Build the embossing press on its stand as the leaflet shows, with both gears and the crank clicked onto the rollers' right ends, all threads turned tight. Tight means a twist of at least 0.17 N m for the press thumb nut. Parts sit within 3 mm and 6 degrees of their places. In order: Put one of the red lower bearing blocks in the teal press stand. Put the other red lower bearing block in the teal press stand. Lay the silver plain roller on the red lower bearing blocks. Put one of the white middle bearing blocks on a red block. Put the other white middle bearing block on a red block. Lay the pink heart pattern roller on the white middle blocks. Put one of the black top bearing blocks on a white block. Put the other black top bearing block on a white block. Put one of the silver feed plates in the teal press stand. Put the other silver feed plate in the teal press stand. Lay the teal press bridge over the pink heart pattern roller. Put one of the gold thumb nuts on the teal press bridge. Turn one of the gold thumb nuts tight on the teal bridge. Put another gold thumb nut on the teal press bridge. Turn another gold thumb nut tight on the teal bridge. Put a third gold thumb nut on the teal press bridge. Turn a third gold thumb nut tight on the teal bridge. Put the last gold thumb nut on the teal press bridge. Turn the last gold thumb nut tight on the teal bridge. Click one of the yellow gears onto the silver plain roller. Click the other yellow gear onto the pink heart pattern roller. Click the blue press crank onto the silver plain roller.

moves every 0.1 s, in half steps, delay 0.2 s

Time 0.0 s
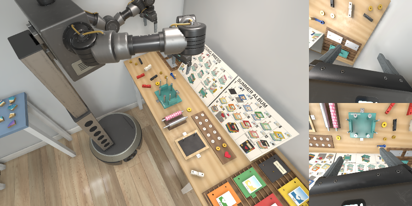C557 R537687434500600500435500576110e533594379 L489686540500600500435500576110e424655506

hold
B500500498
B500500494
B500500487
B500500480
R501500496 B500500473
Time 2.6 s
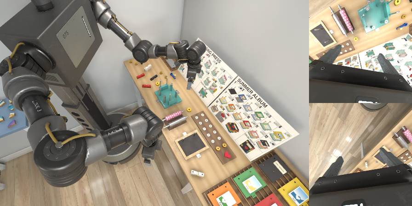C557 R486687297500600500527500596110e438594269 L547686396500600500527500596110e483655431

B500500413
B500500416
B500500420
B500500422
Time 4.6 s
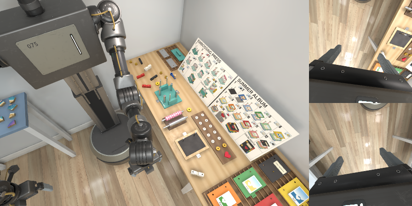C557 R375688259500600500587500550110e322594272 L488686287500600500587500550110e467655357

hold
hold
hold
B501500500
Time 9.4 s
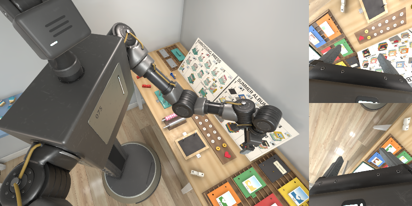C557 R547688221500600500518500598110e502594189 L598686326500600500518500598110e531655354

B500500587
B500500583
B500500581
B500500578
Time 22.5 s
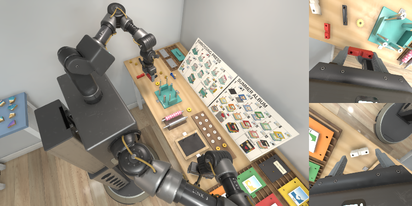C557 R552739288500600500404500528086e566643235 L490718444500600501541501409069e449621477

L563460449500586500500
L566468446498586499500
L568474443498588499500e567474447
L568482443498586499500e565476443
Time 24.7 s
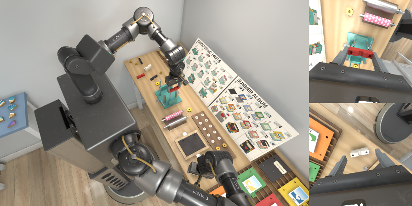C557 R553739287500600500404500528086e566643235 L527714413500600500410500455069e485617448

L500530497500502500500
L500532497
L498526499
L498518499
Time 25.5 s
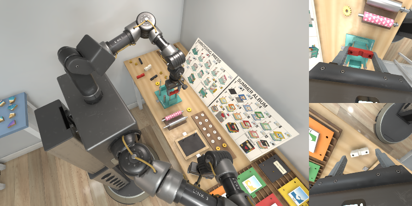C557 R553739287500600500404500528086e566643235 L527722412500600500410500457069e487623448

L499510502
L499524502
L499546502
L500560500
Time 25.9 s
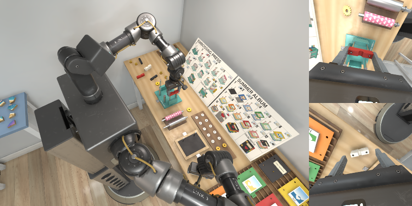C557 R552739287500600500404500528086e566643235 L527725412500600500410500457069e488625448

L499562502
L500552500
L500536500
L497522500
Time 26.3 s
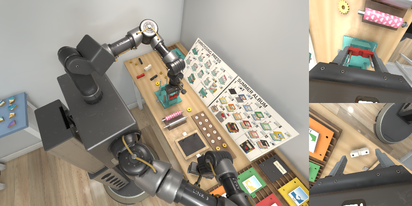C557 R553739287500600500404500528086e566643235 L527737412500600500410500457069e489633447

hold
L500502500
hold
hold
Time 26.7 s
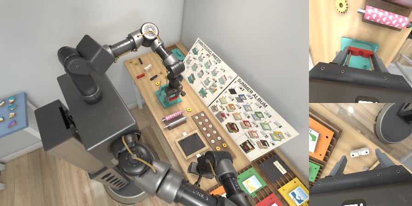C557 R553739287500600500404500528086e566643235 L527739412500600500410500457069e490636447

hold
L500500500500500500511
Le501494498
hold
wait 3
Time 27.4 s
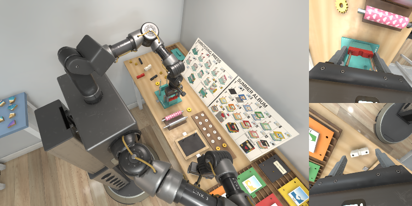C557 R553739287500600500404500528086e566643235 L527739412500600500410500457080e490635447

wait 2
L500486500
L500468500
L500440500
L496418502500498500500
L488404514500490500500
L475406529499478502506
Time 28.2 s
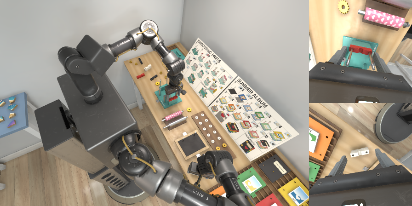C557 R553739287500600500404500528086e566643235 L527731412500600500410500457080e488627448

L458428548499454502500
L445448563500430500500e436462556
L440468569500416500500e431482562
L438478571499412502500e428490559
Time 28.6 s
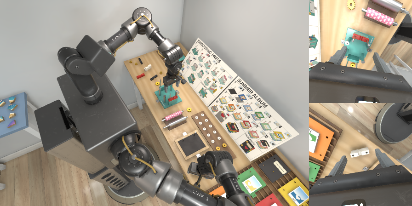C557 R553739287500600500404500528086e566643234 L521714419500600500422500437086e478617457

L439490567499412502500e429506557
L440494569502410501500e427506553
L438500571502412501500e425508549
L438504571500412500500
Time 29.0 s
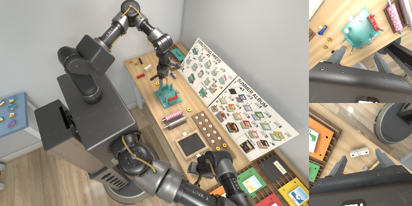C557 R553739287500600500404500528086e566643235 L509710433500600500473500404086e462616469

L440506569500412500500
L441510568500412500500
L441514568500412500500
L442518566499414502500e427516526
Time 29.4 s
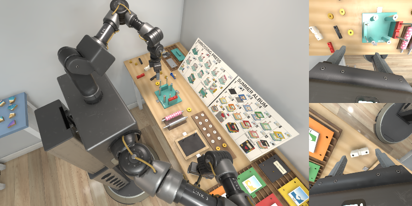C557 R552739287500600500404500528086e566643234 L496711448501600500535500407086e446619478

L441522568500412503500
L442524566502412501500
L444530565500412500500
L445534563500412500500
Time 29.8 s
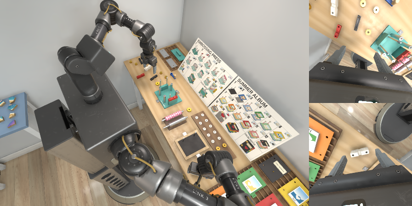C557 R553739287500600500404500528086e565643234 L483715463500600500588500452086e430624483

L446540562502414501500
L449546559502414501500e449528506
L454556553500418500500
L461562545501428498500
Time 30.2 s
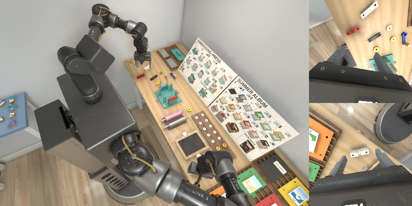C557 R552739287500600500404500528086e566643235 L471724476500600500599500513086e417631485

L470564535501448498500
L479562524502466501500
L488548514502484501500
L496532505500494500500
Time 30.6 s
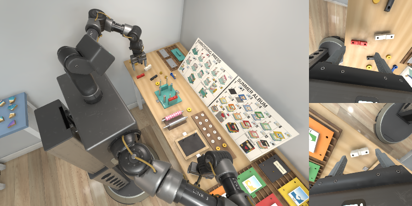C557 R552739287500600500404500528086e566643235 L465735483500600500587500548086e412638486

L500514500
hold
hold
hold
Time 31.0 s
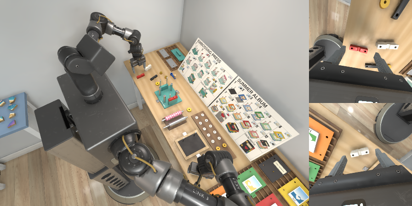C557 R553739287500600500404500528086e566643235 L464741484500600500585500553086e412640486

hold
L501508496
L502520491
L506534484500502500500
L508544478500504500500
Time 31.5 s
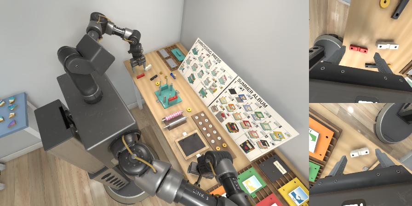C557 R552739287500600500404500528086e566643235 L464743484500600500585500553086e413641486

L506548484e520520499
L501544493e517518499
Re502494504 L498532499
L500518500
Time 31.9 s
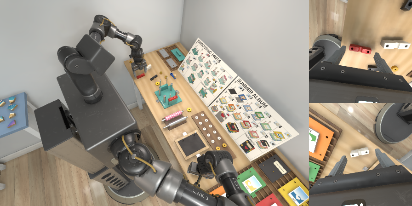C557 R553739287500600500404500528086e566643235 L465751481500600500586500551086e417645486

L500508500
hold
hold
L500500500500500500460
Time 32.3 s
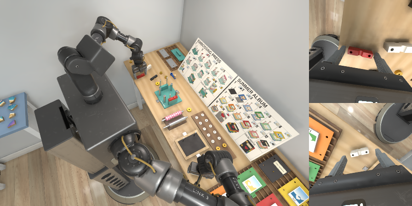C557 R552739288500600500404500528086e566642235 L465755481500600500586500551086e418647486

L500500500500500500460
L500500500500500500460
L500500500500500500460
L500500500500500500460
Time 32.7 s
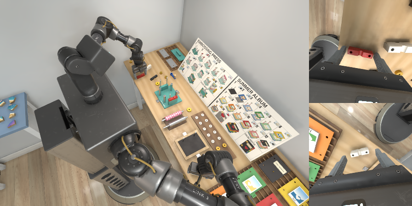C557 R552739287500600500404500528086e566642235 L465755481500600500586500551070e418647485

L500500500500500500490
L500500500500500500490
L500500500500500500490
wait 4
L500486500
L500468500
L505438494
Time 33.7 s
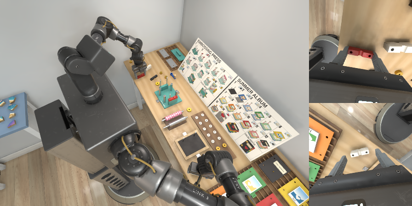C557 R553739287500600500404500528086e566642235 L466753481500600500586500551069e418646486

L513414488500502500500
L532394475500504500500
L548390463500504500500e532440496
L567398447500504500500
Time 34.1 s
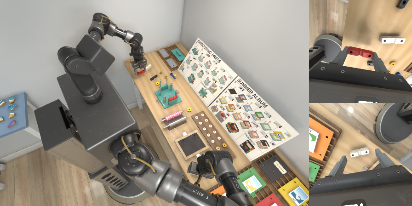C557 R552739288500600500404500528086e566642235 L468738478500600500586500550069e416639486

L579410436500504503500
L587424427500506503500e596450480
L592436424499506502500e603436470
L595448421e608446461
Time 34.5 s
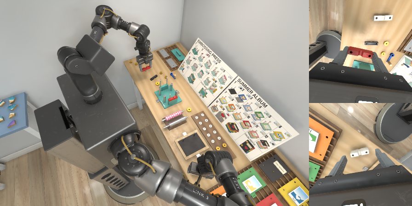C557 R553739287500600500404500528086e566642235 L486717464500600500588500547069e431627483

L597458422500504500500e609462454
L590472427e597480455
L579486436498504499500e583488456
L560502452e564504466
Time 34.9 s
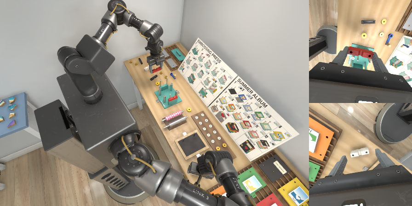C557 R553739287500600500404500528086e566642235 L503710450499600500589500545069e453618475

L539514467e544510477
L519518484e522512490
L505516497
L500514500
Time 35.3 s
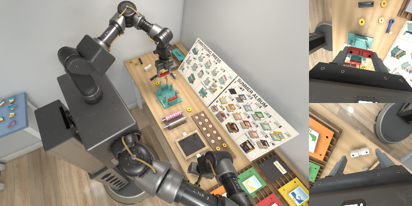C557 R553739287500600500404500528086e566642235 L513711443500600500590500544069e463619469

L500510500
L500504500
hold
hold
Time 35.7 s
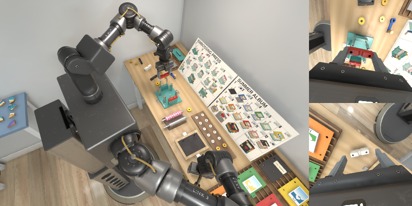C557 R553739287500600500404500528086e566642235 L513714443500600500590500544069e463621469

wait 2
L499506502
L497512503
L496524505
L497532503
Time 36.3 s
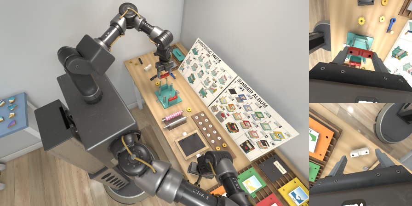C557 R553739287500600500404500528086e566642235 L512715443500600500590500544069e463622470

L496534502
L497528500
L498520499
L500512500
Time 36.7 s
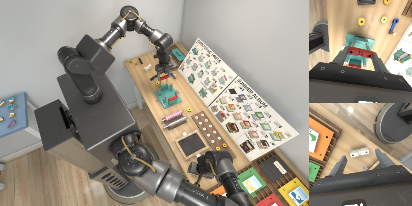C557 R553739287500600500404500528086e566642235 L512721444500600500590500544069e464626470

L500504500
hold
L500500500
L500500500
hold
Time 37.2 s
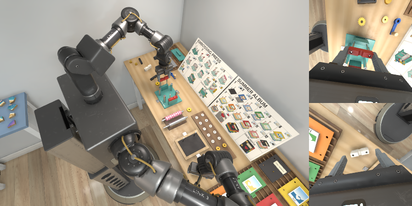C557 R553739287500600500404500528086e566642235 L512723443500600500590500544069e464627470

L500506500
L500516500
L499534502
L499554502
L499562502
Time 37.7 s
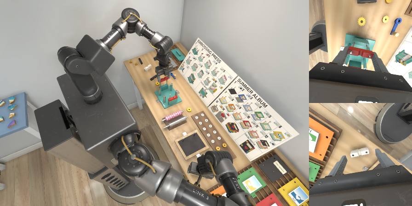C557 R553739287500600500404500528086e566642235 L512726443500600500590500544069e465630470

L499558502
L499544502
L499528502
L499514502
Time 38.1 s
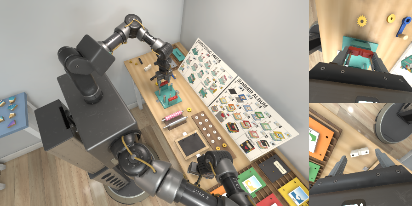C557 R553739287500600500404500528086e566642235 L512738444500600499590500544069e466638470

L499506502
hold
hold
L499500502500500500511
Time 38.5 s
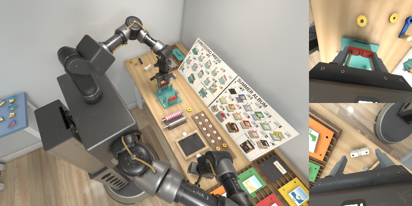C557 R553739287500600500404500528086e566642235 L512740444500600500590500544069e466639470

hold
hold
hold
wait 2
L500488497e501486498
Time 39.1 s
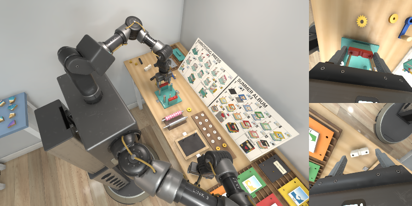C557 R553739287500600500404500528086e566642235 L512740444500600500590500544080e466639470

L500470497e500470500
L500440500
L501414498500502500500
L506400484500508500500
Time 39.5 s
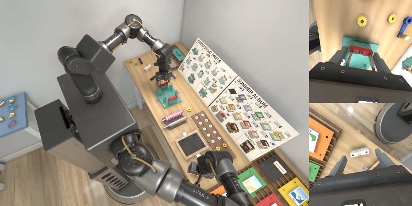C557 R553739287500600500404500528086e566642235 L512734444500600500590500544080e466634470

L513400464502518501463
L525418434502538501500
L537442408500556500500
L542468391499566502500e569466433
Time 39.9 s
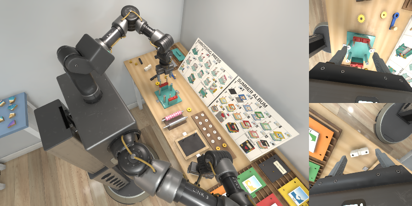C557 R552739288500600500404500528086e566642235 L514714437500600500595500531063e467622467

L545484388500568500500e574478424
L543500386500570500500e575488417
L543510386500570500500
L543522386500570500500
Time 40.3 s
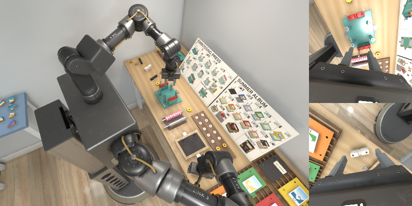C557 R553739287500600500404500529086e566642235 L524710414500600500599500484043e482617452

L543532389498568499500
L541544395498568499500
L537556402500566500500
L534568413500564500500e546538407
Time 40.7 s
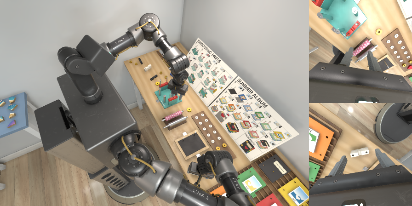C557 R553739287500600500404500528086e566642235 L532716392500600500579500439043e496620433

L528576429498558499500
L518574452498542499500
L511566472498524499500
L504550490500512500500
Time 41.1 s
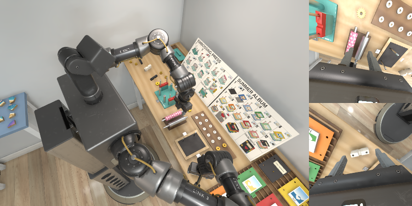C557 R553739287500600500404500528086e566642235 L538731376499600500549500413043e504629417

L501532496
L500514500
hold
hold
